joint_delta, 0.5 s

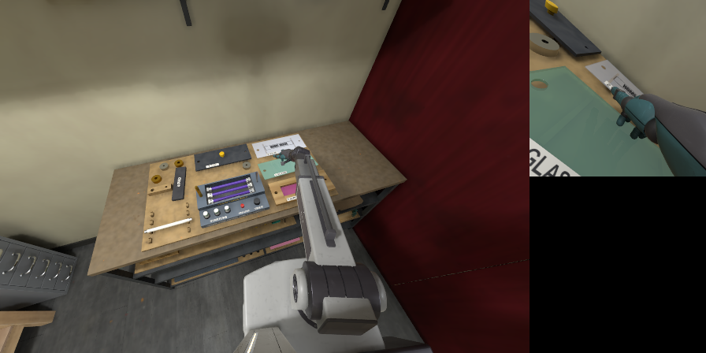R joints 7 75 108 23 -38 -36, 729 -24 843, 7 1 -100, 96 26 7, 0, tips 65 96 80, 22 64 103, 4 91 112, -12 61 103, -31 74 106. Torso joints 687. Base. Camera 27 165 1658, 60 -6 -80, -9 -100 0

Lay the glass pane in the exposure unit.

R499503506462453538500t500500500i500499499m501484499r500499500l500500500 T499 B500500500
